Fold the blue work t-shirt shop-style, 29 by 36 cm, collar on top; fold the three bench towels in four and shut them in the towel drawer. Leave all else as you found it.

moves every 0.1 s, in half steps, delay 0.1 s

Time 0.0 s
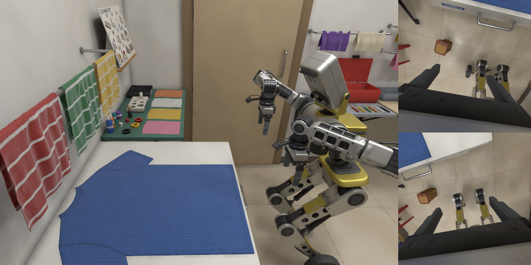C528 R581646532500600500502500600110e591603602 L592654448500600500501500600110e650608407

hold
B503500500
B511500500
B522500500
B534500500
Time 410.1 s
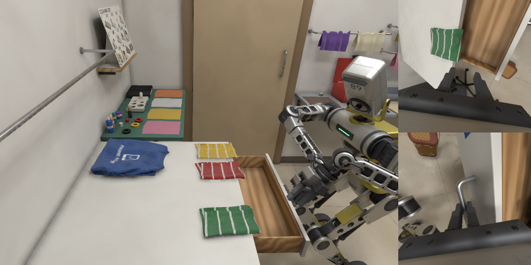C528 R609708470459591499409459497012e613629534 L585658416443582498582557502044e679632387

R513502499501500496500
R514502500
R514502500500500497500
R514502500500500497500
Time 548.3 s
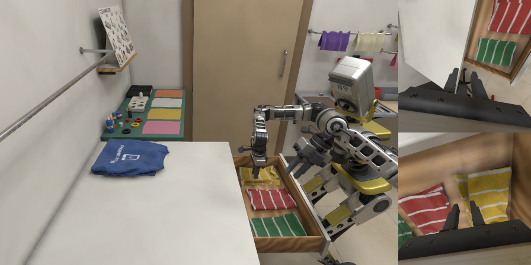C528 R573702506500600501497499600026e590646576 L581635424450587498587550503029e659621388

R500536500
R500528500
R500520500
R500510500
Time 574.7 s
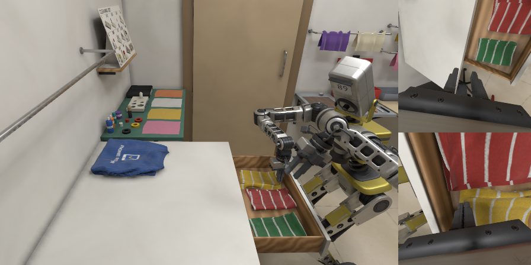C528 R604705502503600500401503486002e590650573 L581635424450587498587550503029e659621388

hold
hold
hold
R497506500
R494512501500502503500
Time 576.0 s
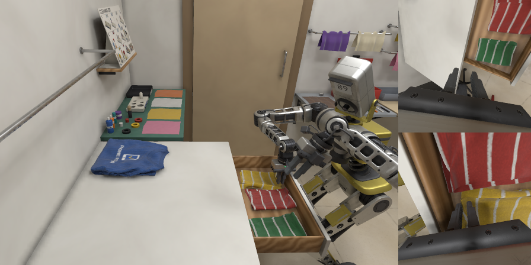C528 R606708503500600500401500490012e590652573 L581635424450587498587550503029e659621388

R499482502
R497482500
R496484502
R495486504
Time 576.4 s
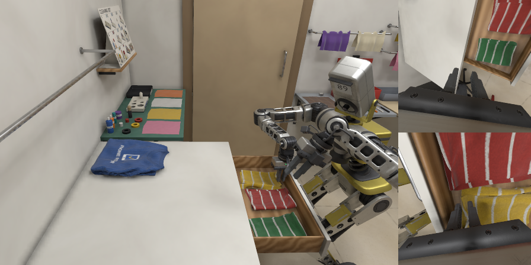C528 R605704503500600499401500490015e590650573 L581635424450587498587550503029e659621388

R497486505
R494488505
R493488507
R491490509
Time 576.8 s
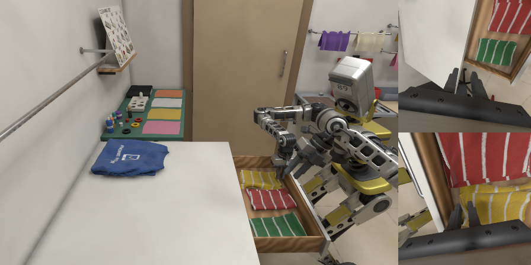C528 R604701504500600500401500490015e590649575 L581635424450587498587550503029e659621388

R489490509
R488490511
R486492512
R486494512
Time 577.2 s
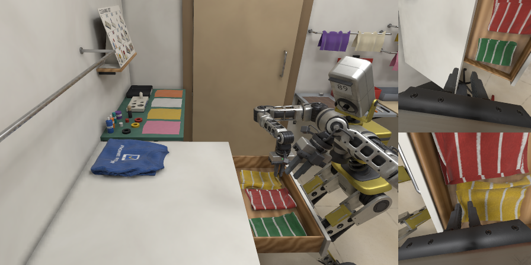C528 R602699506500600500401500490015e590647577 L581635424450587498587550503029e659621388

R489494509
R493496507
R497498505
hold
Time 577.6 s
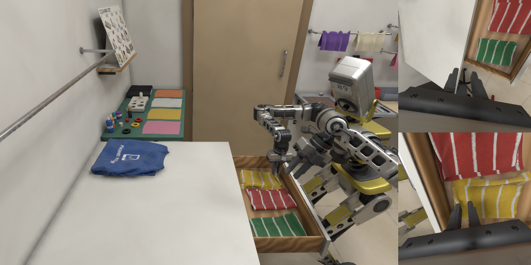C528 R600698508500600499401500490015e590646580 L581635424450587498587550503029e659621388

hold
R498504503501500498497e500494500
R497506508501500498494
R496508512
R495512514
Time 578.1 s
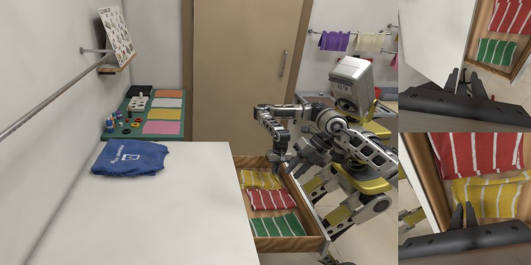C528 R599699509500600500401500490008e591646580 L581635424450587498587550503029e659621388

R494514515
R495514514500500500492
R495514514
R496514512
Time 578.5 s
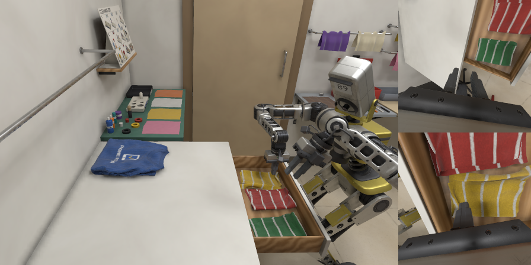C528 R598701512501600500401501490000e591647584 L581635424450587498587550503029e659621388

R499514512
R500516510
R500518510
R500520510
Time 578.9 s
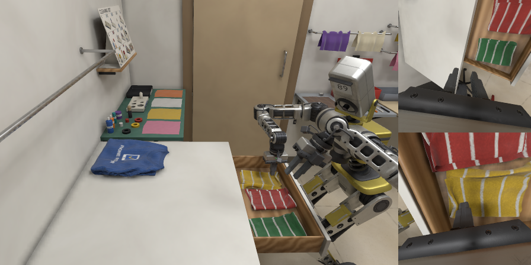C528 R598705515500600500401500490000e592649587 L581635424450587498587550503029e659621388

R501520508
R501518506
R504512505
R508508506
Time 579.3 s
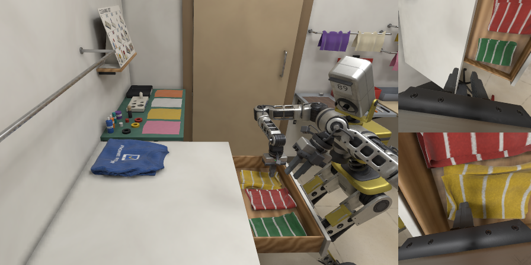C528 R598709516500600500401500490000e593651588 L581635424450587498587550503029e659621388

R515504503
R520504502
R524502504
R522502503
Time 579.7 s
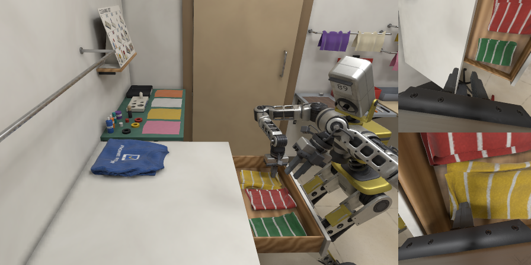C528 R601710517500600500401500490000e594652589 L581635424450587498587550503029e659621388

R517506504
R510508502
R504510501
R502512501
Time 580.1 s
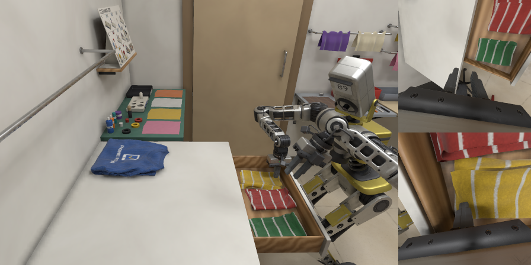C528 R605711518500600500401500490000e594653589 L581635424450587498587550503029e659621388

hold
R500502500
hold
hold
hold
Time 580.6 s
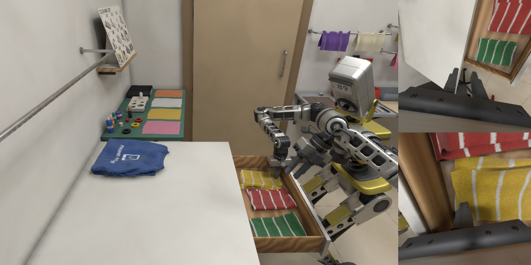C528 R605713518500600500401500490000e594654589 L581635424450587498587550503029e659621388

R500492500
R500484500502502501500
R497476500
R498470499500500500510
R500466500500500500507
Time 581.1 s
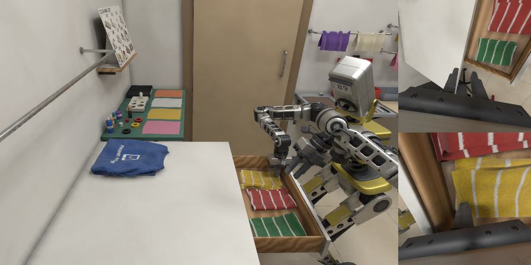C528 R605710518500600501400500491000e594652589 L581635424450587498587550503029e659621388

R500466497500502503504
R502466494
R501468491499502502510
R501468491
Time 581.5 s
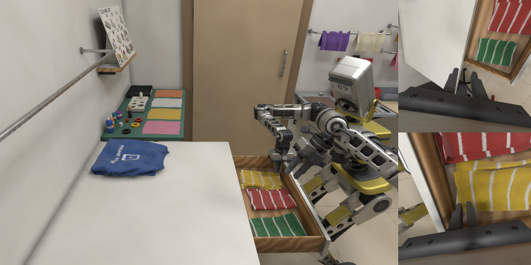C528 R605702517499600501400499491010e593648588 L581635424450587498587550503029e659621388

R501470491502500501504e493476485
R504470488500502503500
R505472486500502503504
R509474484
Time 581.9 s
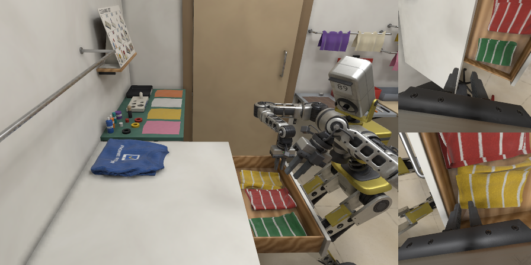C528 R605695515497600500400497493018e592644585 L581635424450587498587550503029e659621388

R511474481500500503504
R514474480500502503500
R515478479499502502500
R513484482
